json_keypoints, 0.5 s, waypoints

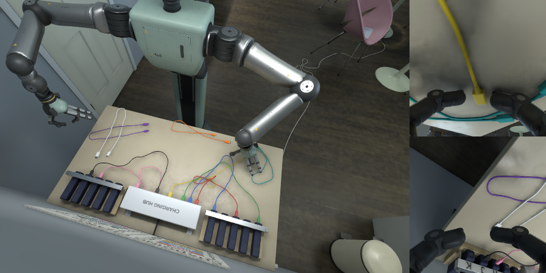R 466 -434 139, 19 16 -97, -65 76 0, 26, tips 0 -23 129, 23 101 130, 0 21 130, -23 103 129. L 316 494 4, -11 38 -92, -91 -42 -6, 25, tips 0 22 129, 23 -102 130, 0 -20 130, -23 -99 133. Base. Camera 768 305 966, -46 -8 -89, -26 96 5
{"right": {"points": [443.2, -453.7, 255.4, 480.7, -451.8, 139.1, 451.0, -417.1, 139.1], "thumb": [0.0, -22.5, 128.9], "index": [23.0, 101.3, 130.4], "middle": [0.0, 20.8, 130.3], "ring": [-23.0, 103.1, 128.7]}, "left": {"points": [329.1, 448.9, 114.2, 295.3, 484.7, 2.4, 336.3, 503.5, 5.2], "thumb": [0.0, 22.5, 129.1], "index": [23.0, -101.9, 129.9], "middle": [0.0, -20.5, 130.5], "ring": [-23.0, -98.5, 132.8]}, "base": [0.0, 0.0, 0.000]}

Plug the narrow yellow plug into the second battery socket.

{"right": {"points": [443.3, -454.0, 254.8, 480.7, -453.0, 138.5, 450.9, -417.9, 138.3], "thumb": [0.0, -23.2, 129.4], "index": [23.0, 102.9, 129.7], "middle": [0.0, 21.1, 130.5], "ring": [-23.0, 103.1, 129.1]}, "left": {"points": [330.3, 449.3, 114.5, 300.6, 486.7, 3.0, 331.5, 501.3, 5.0], "thumb": [0.0, 17.5, 129.1], "index": [23.0, -103.1, 128.7], "middle": [0.0, -13.9, 130.4], "ring": [-23.0, -102.7, 128.7]}, "base": [0.1, -0.1, 0.000]}
